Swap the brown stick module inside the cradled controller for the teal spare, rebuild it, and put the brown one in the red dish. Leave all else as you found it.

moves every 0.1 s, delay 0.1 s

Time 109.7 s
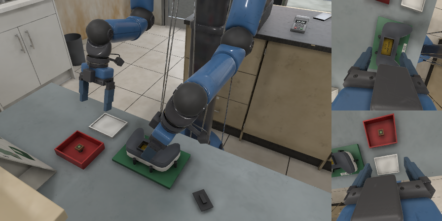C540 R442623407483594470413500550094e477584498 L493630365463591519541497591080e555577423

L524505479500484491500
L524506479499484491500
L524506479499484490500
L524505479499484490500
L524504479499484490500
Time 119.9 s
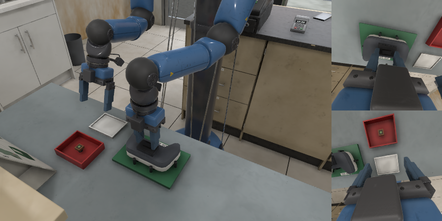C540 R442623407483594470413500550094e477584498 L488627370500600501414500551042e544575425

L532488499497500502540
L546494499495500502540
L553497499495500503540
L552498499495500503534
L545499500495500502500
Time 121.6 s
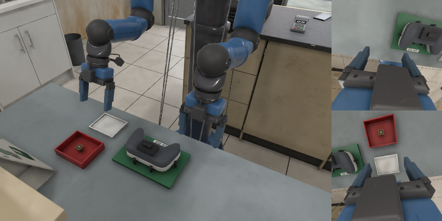C540 R442623407483594470413500550094e477584498 L523623368493599488414500551094e567583442

done
